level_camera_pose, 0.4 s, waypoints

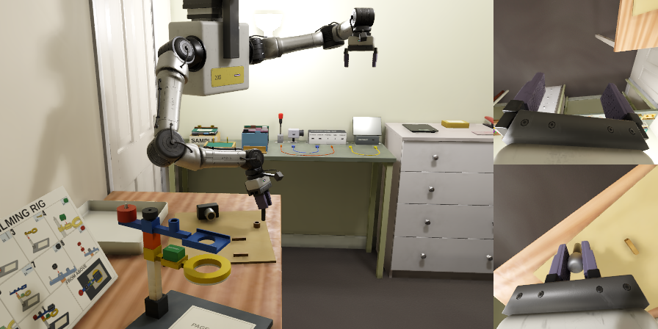R 64 585 1498, 29 94 -16, -47 0 -88, 22. L 441 99 1741, -1 100 -8, -93 2 37, 94. Base. Camera 691, 0 28 96, 100 0 0
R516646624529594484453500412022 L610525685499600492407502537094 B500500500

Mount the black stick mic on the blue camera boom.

R504619596523594476428500431015
